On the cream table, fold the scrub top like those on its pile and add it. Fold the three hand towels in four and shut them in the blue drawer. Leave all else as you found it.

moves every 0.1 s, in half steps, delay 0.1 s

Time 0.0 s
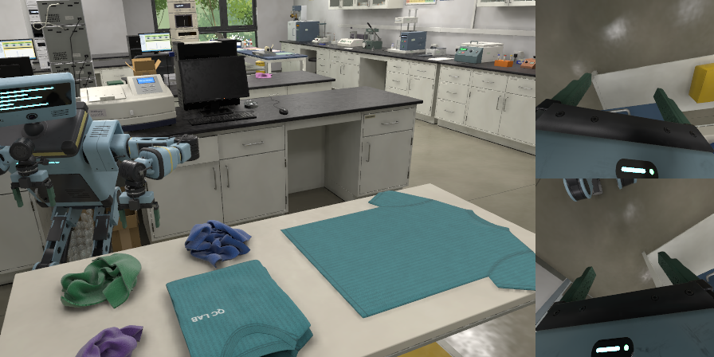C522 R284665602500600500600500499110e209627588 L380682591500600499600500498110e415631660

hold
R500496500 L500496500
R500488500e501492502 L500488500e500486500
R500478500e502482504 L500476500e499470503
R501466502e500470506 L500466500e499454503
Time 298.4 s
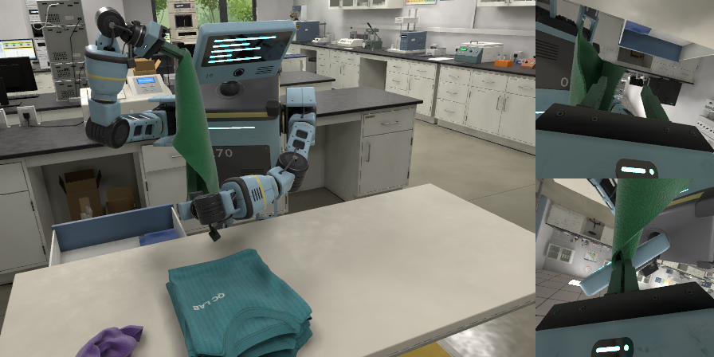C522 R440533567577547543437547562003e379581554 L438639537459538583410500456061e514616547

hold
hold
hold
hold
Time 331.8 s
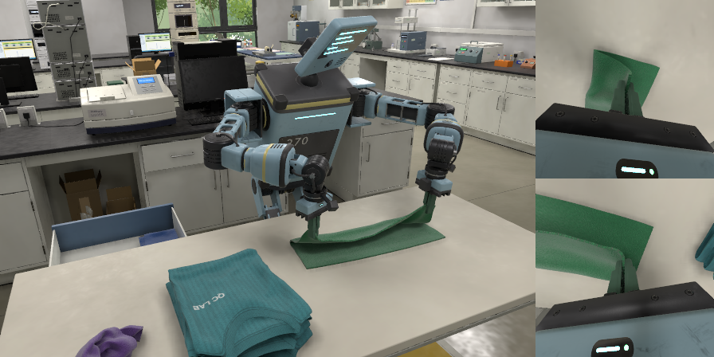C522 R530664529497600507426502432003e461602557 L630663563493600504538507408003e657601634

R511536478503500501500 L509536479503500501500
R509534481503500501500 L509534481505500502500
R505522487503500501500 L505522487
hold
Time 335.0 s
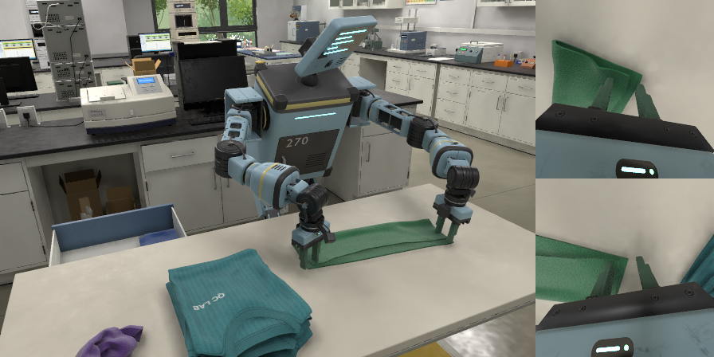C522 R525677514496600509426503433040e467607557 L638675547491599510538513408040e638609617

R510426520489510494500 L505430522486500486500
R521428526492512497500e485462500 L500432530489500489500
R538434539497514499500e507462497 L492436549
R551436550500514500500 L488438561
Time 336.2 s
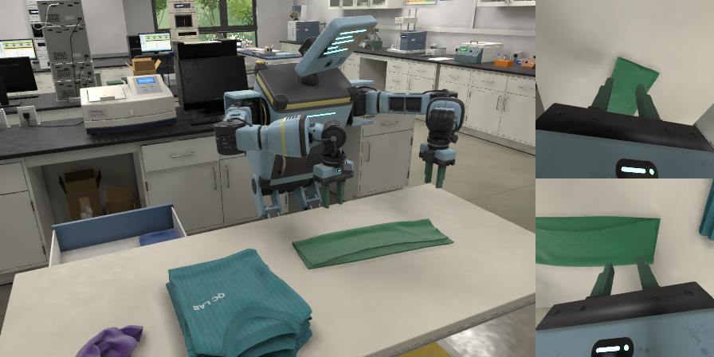C522 R545641534500600500412500452040e470591556 L635641571501600500538500408040e663590643

hold
R520524522500508500540
R537550543502514499540e525516498
R544562553502516499540
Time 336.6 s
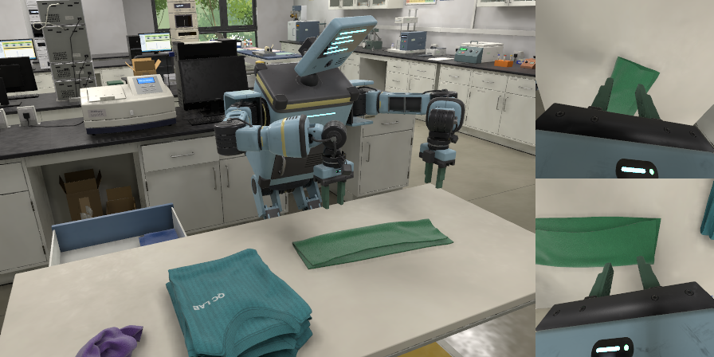C522 R546642535500600500411500454050e471592556 L635640571500600500538500408040e663590642

R543556551500516500532
R542556554500516500500
R542558554500518500500
R544558553500518500500
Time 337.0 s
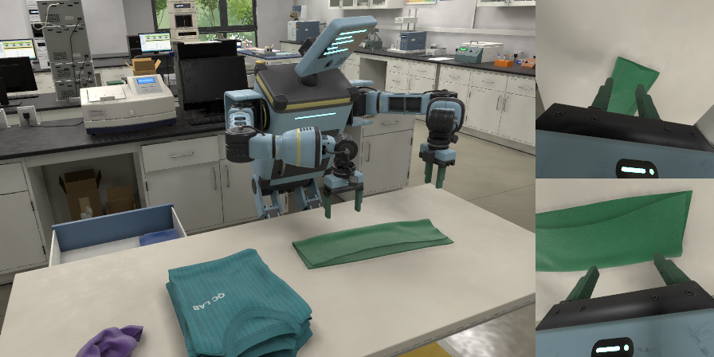C522 R556655547500600500406500465096e478597555 L635641571500600500538500408040e663590642

R542556550500516500500
R532552535
R522548521
R519546514e520520507
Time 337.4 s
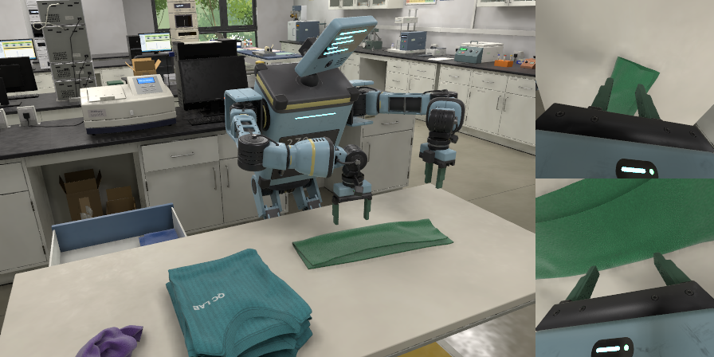C522 R564667557500600500403500475096e487604557 L635641571500600500538500408040e663590642

R516544513e520516507
R509532507
R503522503
R501516497
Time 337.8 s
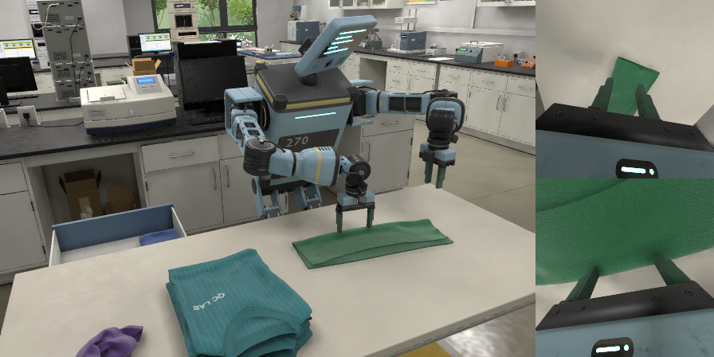C522 R567676560500600500403500475096e491608558 L635641571500600500538500408040e663590642

R501514497
R502508488
R505504481
R507500475
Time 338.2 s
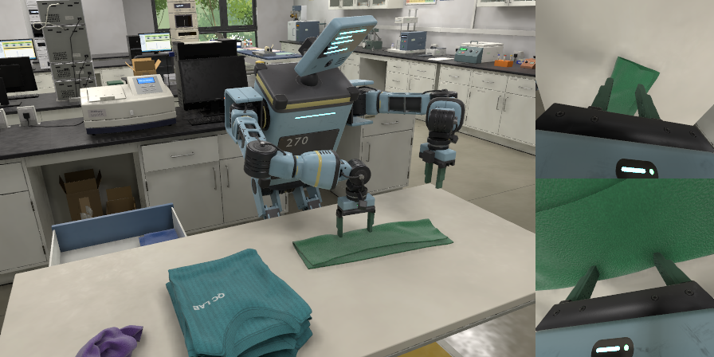C522 R568679558500600500403500475096e491610558 L635641571500600500538500408040e663590642

R505500476
R505500476
R508496477
R512470482
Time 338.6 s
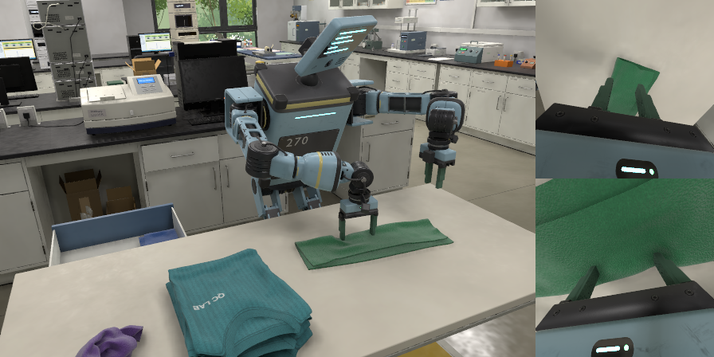C522 R569679553500600500403500475096e493610559 L635641571500600500538500408040e663590642

R515440489
R517426493
R515432494
R508458494e508472499
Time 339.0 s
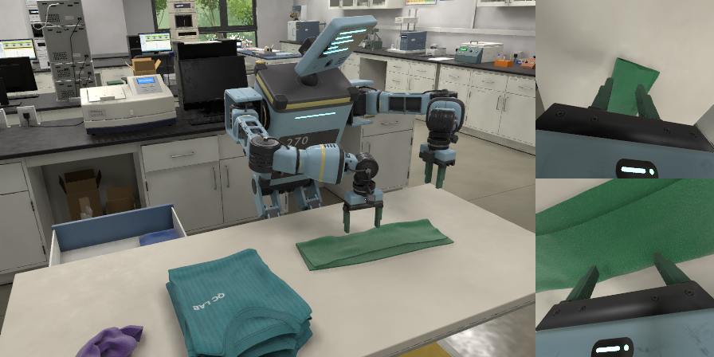C522 R572669550500600500403500475096e495605558 L635641571500600500538500408040e663590642

R504486498
hold
hold
R509530490500500500492
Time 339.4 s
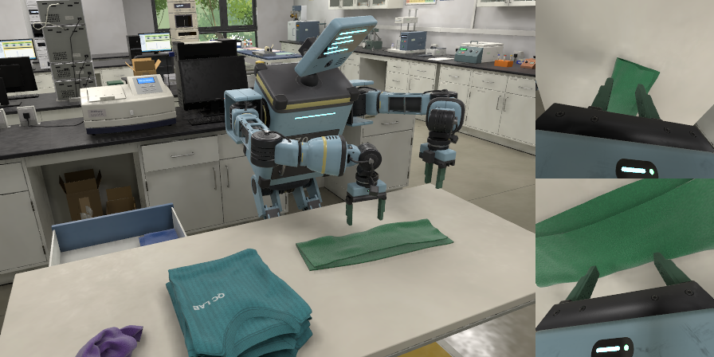C522 R573663550500600500403500475096e496601558 L635641571500600500538500408040e663590642

R519558479
R524570475500500500492
R523564477
R512546486500498500492
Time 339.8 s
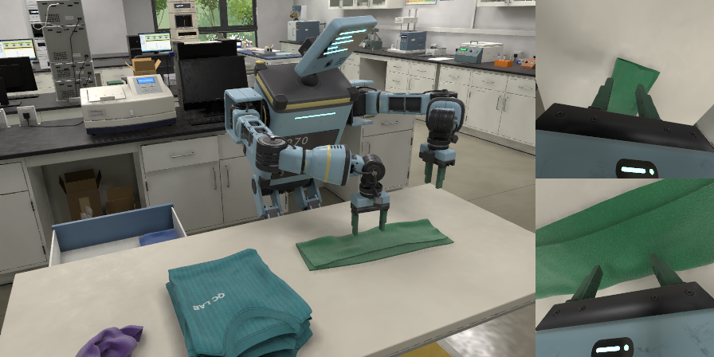C522 R576673546500600500403500475082e501607560 L635641571500600500538500408040e663590642

R504526494
R502516499499500498492
R500514500
R498512501500500500497
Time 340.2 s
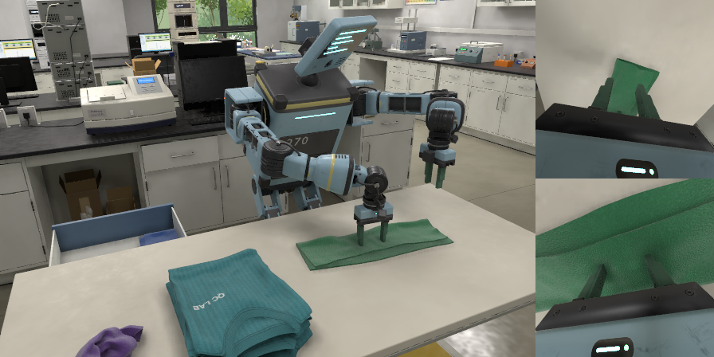C522 R578680544500600500403500474067e504611562 L635640571500600500538500408040e663590642

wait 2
R498510501
R498508501
hold
R498508501502500499503
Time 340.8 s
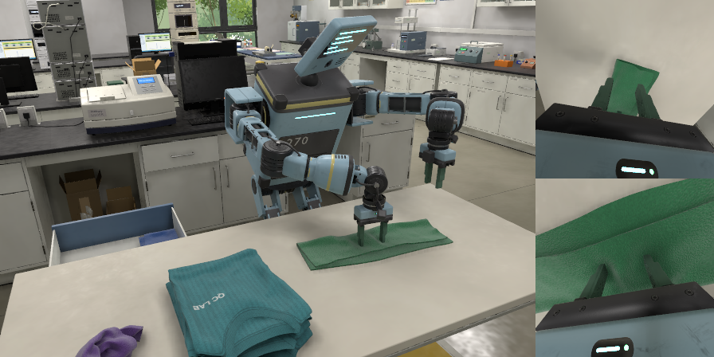C522 R578680544500600500403500474064e504611562 L635641571500600500538500408040e663590642

hold
hold
R498508501500500500497
hold
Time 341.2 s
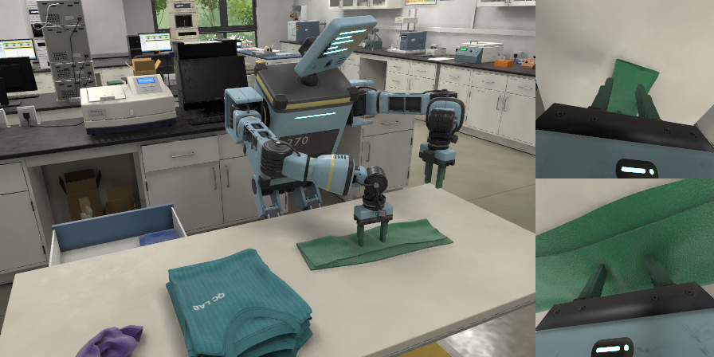C522 R578680544500600500403500474067e504611562 L635641571500600500538500408040e663590642

hold
R500508500500500500492
hold
R498508501502500499492
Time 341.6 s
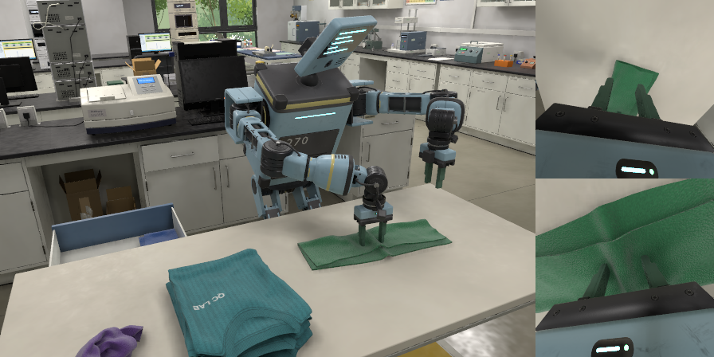C522 R578680544500600499403500474056e504611562 L635641571500600500538500408040e663590642

hold
R498508501500502500492
hold
R498508501500500500492
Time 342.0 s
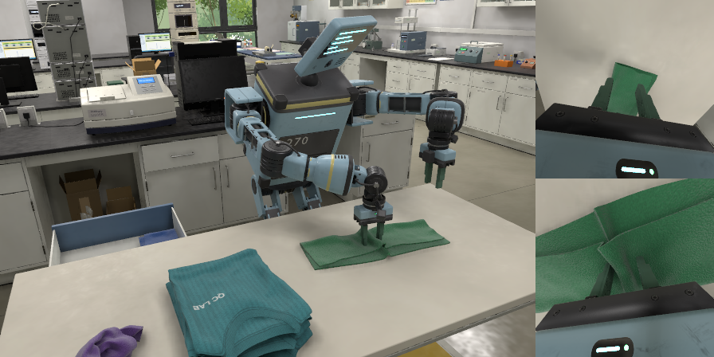C522 R578680544500600500403500475041e504611562 L635641571500600500538500408040e663590642

hold
R500508500503500501492
hold
R498508501500500500492
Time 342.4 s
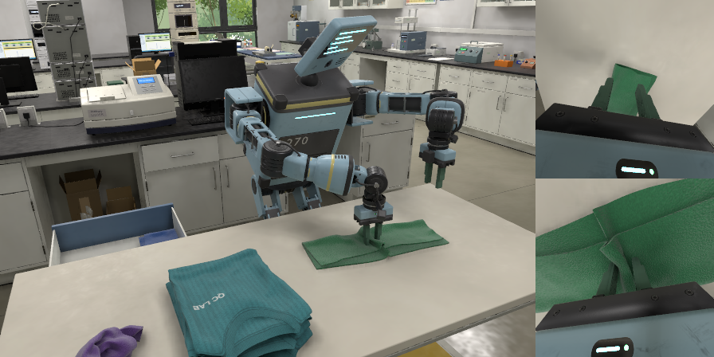C522 R578680544500600500403500475026e504611562 L635641571500600500538500408040e663590642

hold
R497508499500500500492
hold
R497508499501500502494
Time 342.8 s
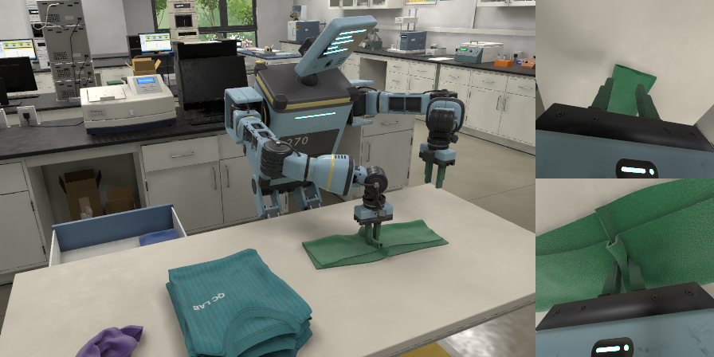C522 R578680545501600500403500474015e504611562 L635641571500600500538500408040e663590642

hold
hold
hold
R497508499500502500495
hold
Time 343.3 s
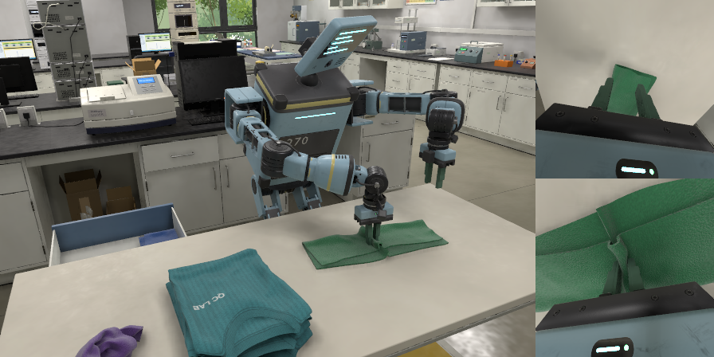C522 R578680545500600500403500474013e504611562 L635641571500600500538500408040e663590642

hold
hold
R496508500500500500496
hold
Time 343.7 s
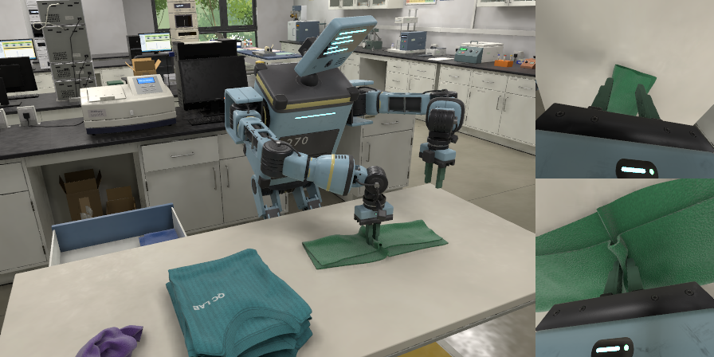C522 R579680545501600500403501475009e504611562 L635641571500600500538500408040e663590642

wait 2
R496508500501500502497
hold
R497508499501500502497
hold
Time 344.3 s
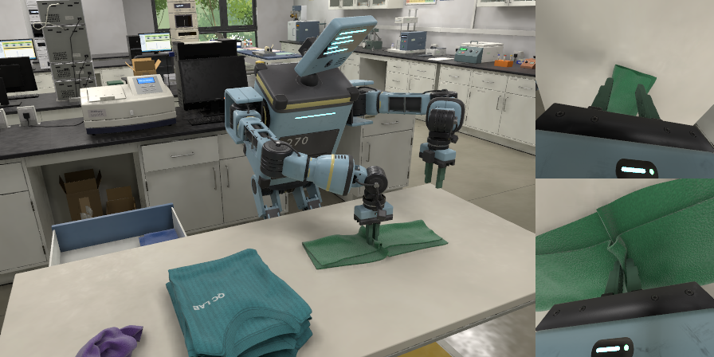C522 R578680545501600500403501474008e504611562 L635641571500600500538500408040e663590642

hold
R496484500 L492500506497494503500
R496458500e492472492 L484498513494490507500e510496520
R499442498e494462492 L480496519492488508500
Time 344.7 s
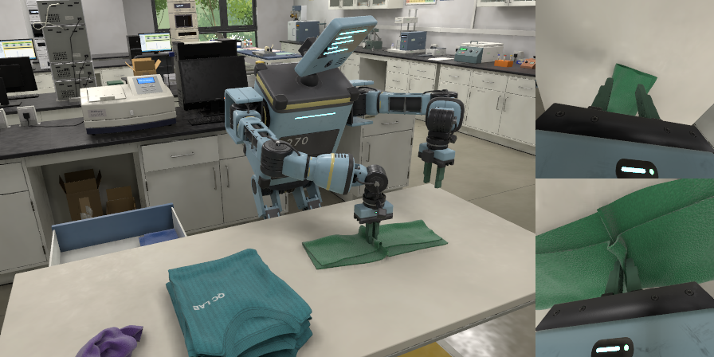C522 R578677545500600500403500474008e504611562 L633641572499600499541499409040e664590643

R500442500 L480496519492490508500
R499444503 L481498517495490509500
R500440500 L480496515495488509500
R500440500 L481498517492488508500
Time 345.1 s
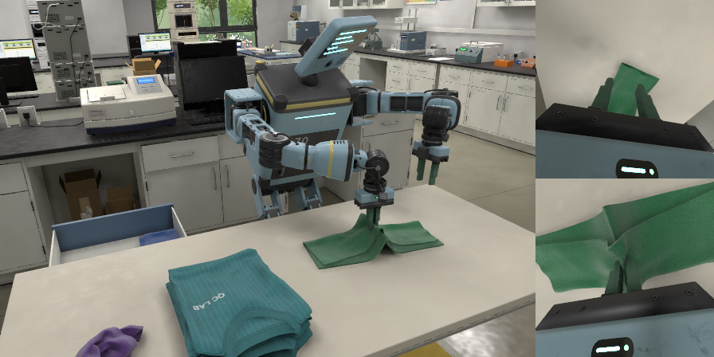C522 R578665545500600500403500474008e502604560 L629640576493600493548497412040e666590648

R500440500 L479498517492490508500
R500432500500502500500 L475496517493488509500
R497426499e497456499 L469494515491486510500
R497420499500502500500 L469496515489484511500
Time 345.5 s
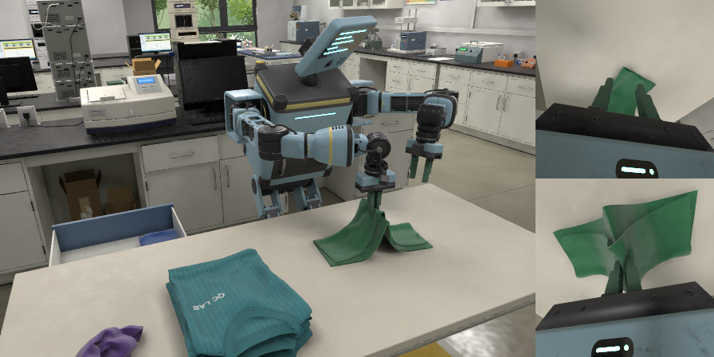C522 R578651544500600500403500475008e502597560 L624639580488598486556495418040e669591653

R498420501500504500500 L469496515489484511500
R498420501 L469494515491484510500
R497420499500502500500 L469494515492484512500
R497420499500502500500 L469494515492484512500
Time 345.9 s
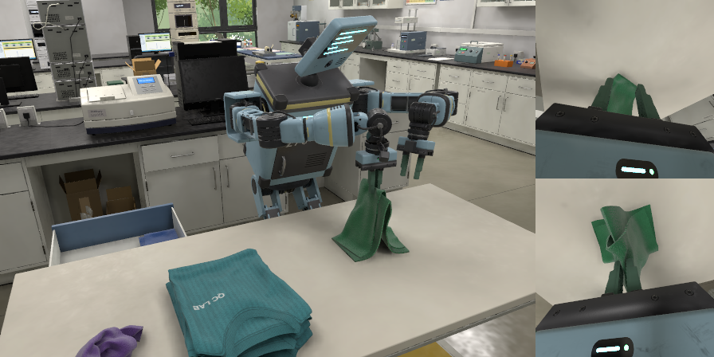C522 R578635544500600500403500477008e502588560 L618638582483596478565494424040e671592658

R496424500500504500500e501454508 L469494515489486511500
R488444496500514500500 L472494511490486508500e504496514
R477464492501526502500 L475496508493488509500
R473474492501530502500 L476496504493488509500
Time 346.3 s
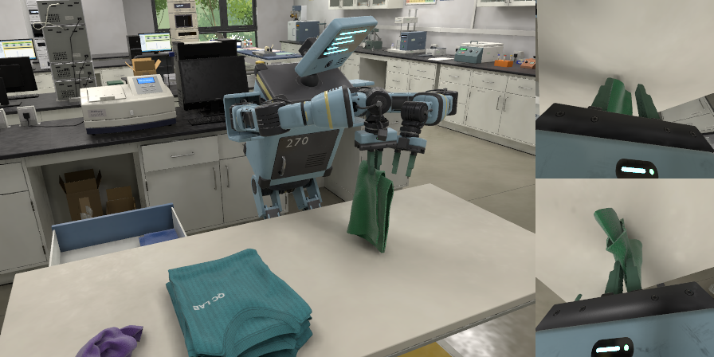C522 R576619544500600500401500484008e502579561 L611636586479592468575495434040e672593661

R475476491500530500500 L476498505493488509500
R475476493500532500500 L476496505492488508500
R473476492502532499500 L476496505492488508500
R473476492502530499500 L476496505492488508500
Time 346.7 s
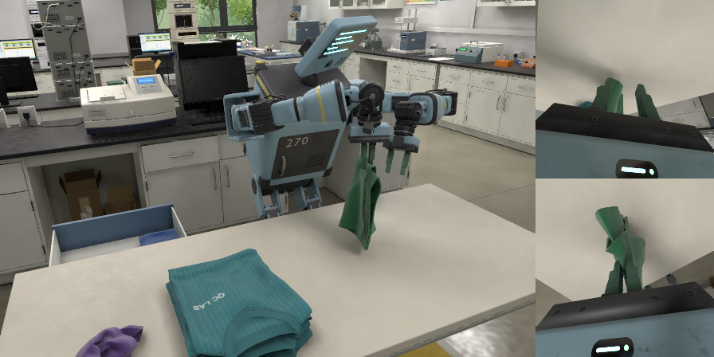C522 R570614542500600500400500507008e497576561 L606636587476589461581496441040e672593663

R475476491500530500500 L478496505492490508500
R475474493501532502500 L478496505492490508500
R473474492501532502500 L477498507493488509500
R473474492500530500500e478480500 L477498507493488509500
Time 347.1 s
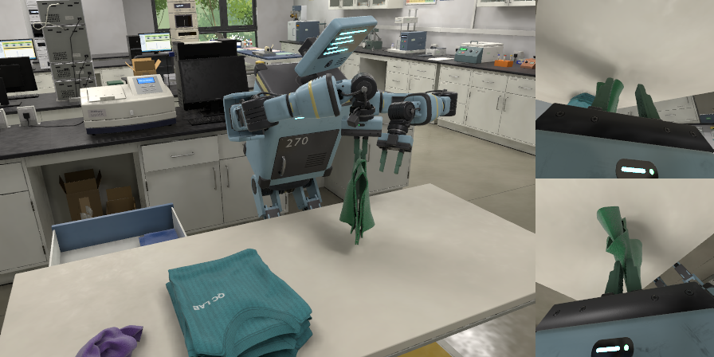C522 R564608540500600500404500530008e493574560 L601635588474585454586498448040e673594664

R475478493500528500500e479476502 L478496505494488507500
R485486495500518500500e488480503 L486496504495494504500
R497496497500508500497
L502502499500500500500
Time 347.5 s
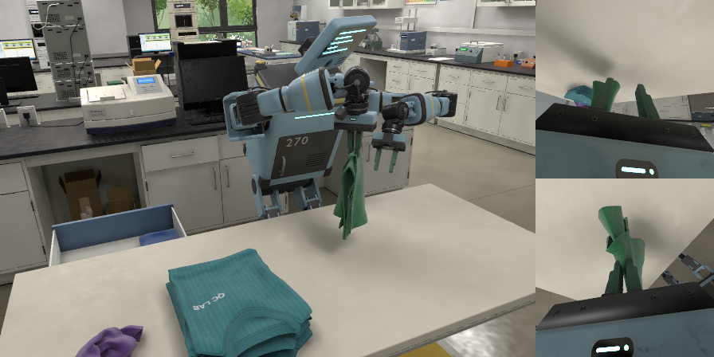C522 R560604539500600500410500544008e488570560 L597634589474582449589500454040e673595664

R500500500
L500500500
hold
hold
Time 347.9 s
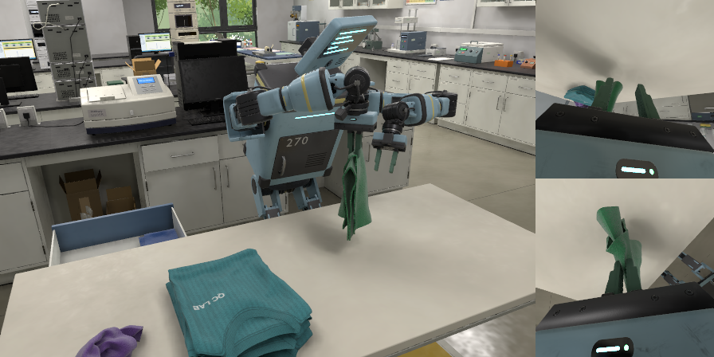C522 R560604539500600500411500545008e488570560 L597634589474582449589500454040e673595664

hold
hold
hold
hold
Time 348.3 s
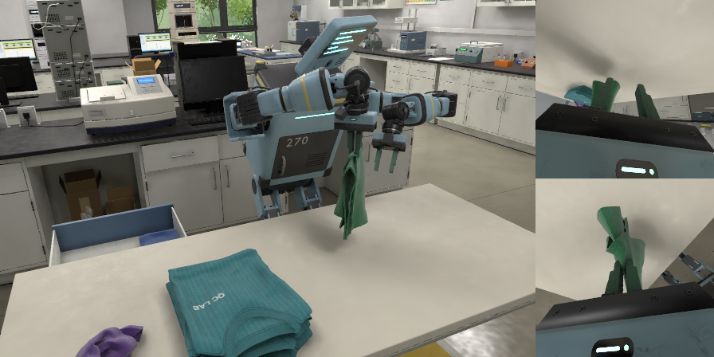C522 R560604539500600500410500545008e488570560 L597634589474582449589500454040e673595664

hold
hold
hold
hold
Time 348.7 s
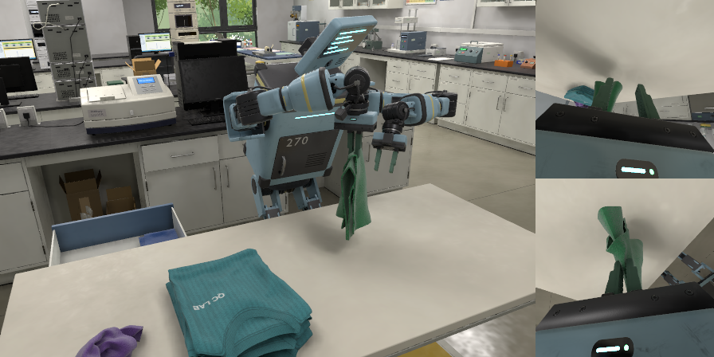C522 R560604539500600500410500545008e488570560 L598634589474582449589500454040e673595664

hold
hold
hold
hold
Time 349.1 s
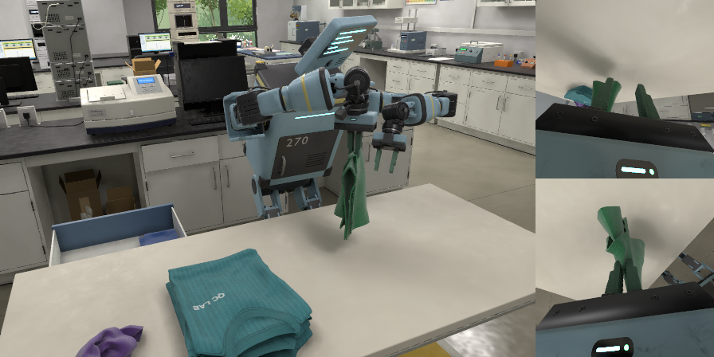C522 R560604539500600500410500545008e488570560 L598634589474582449589500454040e673595664

hold
B500499499
B499497496
B499493493
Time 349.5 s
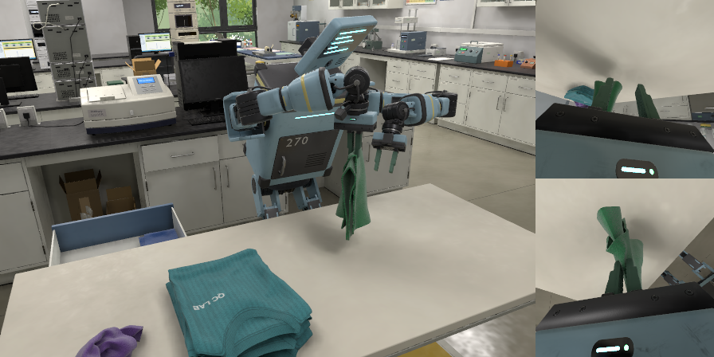C522 R560604539500600500411500545008e488570560 L597634589474582449589500454040e673595664

B498489489
B497486485
B496482481
B495479477
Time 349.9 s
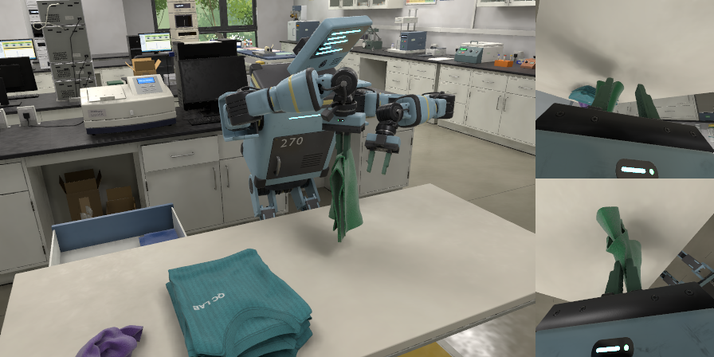C522 R549604537500600500412500548008e480570561 L589634585472582450587500450040e668595658

B495476474
B494474472
B493471469
B493469466
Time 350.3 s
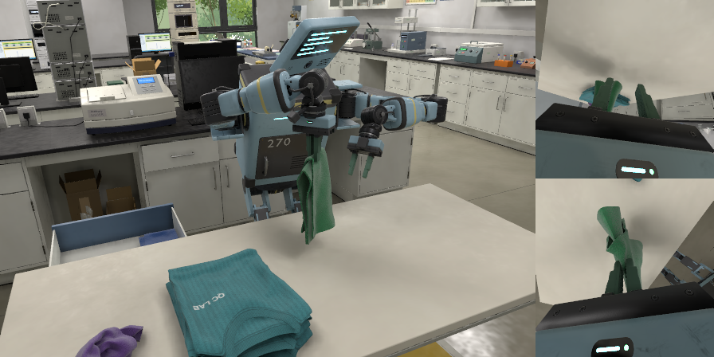C522 R527604534500600500416500555008e461570563 L570634579468582453583500444040e656595646

B492467464
B492465463
B491464461
B491463459
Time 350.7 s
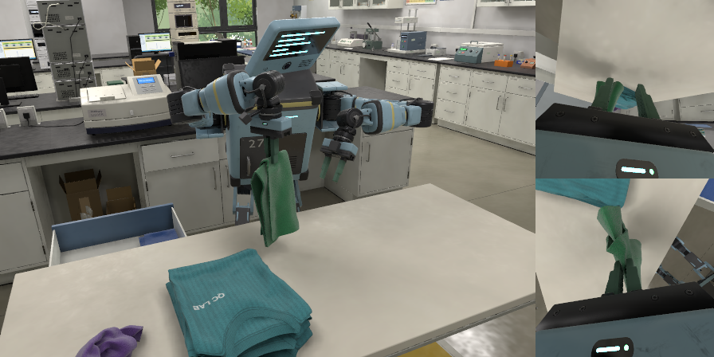C522 R496604533500600500423500564008e435570569 L544634573463582457576500435040e637595631

B491462458
B491461459
B491461458
B491462459
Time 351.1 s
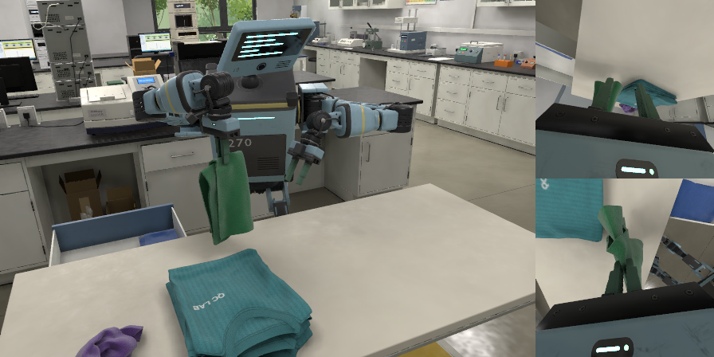C522 R461604536500600500432500573008e405570580 L514634570458582462567500426040e613595615

B491463459
B491464460
B491465462
B492466464
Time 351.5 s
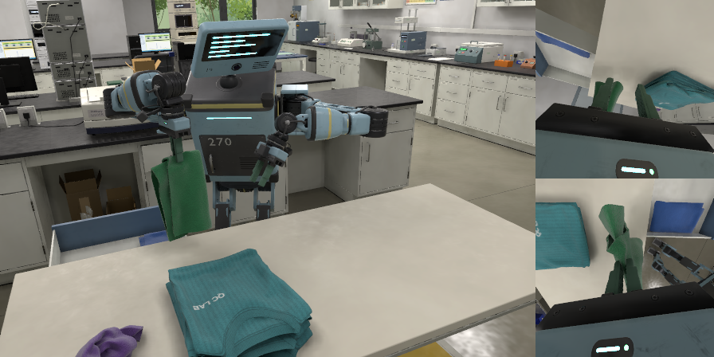C522 R428604543500600500441500581008e377570594 L484634570453582467557500418040e588595603

B493468466
B493471468
B494473470
B495475474
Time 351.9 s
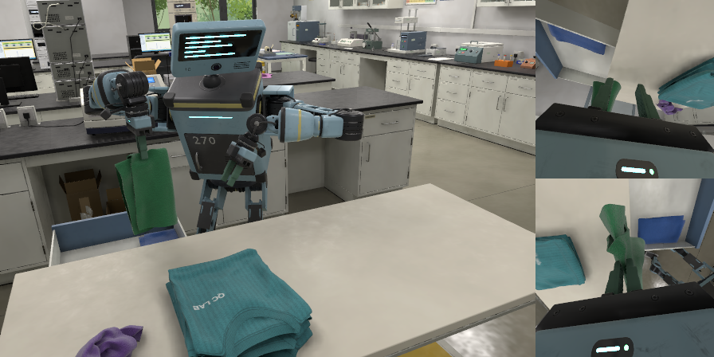C522 R401605552500600500450500587008e355570608 L460634573450582472549500413040e566595595

B495478477
B496482480
B497486484
B497489488
